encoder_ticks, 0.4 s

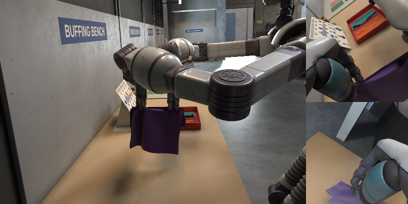R joints 107 13 -84 99 99 -60 -20, 553 259 280, 0 0 -100, -22 98 0, 0, tips 22 51 151, 30 69 154, 6 67 153. L joints 89 60 -59 97 107 -76 -45, 694 293 283, 0 0 -100, -22 98 0, 0, tips 21 -52 152, 30 -70 154, 6 -67 152. Torso joints 490. Base. Camera 272 1367 586, 31 -92 -24, -95 -31 -5
3270,2196,1087,3171,3172,1364,1820,0,22,51,151,30,69,154,6,67,153,3065,2736,1378,3151,3260,1184,1530,0,21,-52,152,30,-70,154,6,-67,152,490,0,0,2048

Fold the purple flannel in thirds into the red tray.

3270,2196,1087,3171,3172,1364,1821,0,24,64,147,29,59,151,6,65,152,3065,2736,1379,3151,3260,1184,1530,0,23,-64,147,29,-61,151,6,-66,152,490,0,0,2048
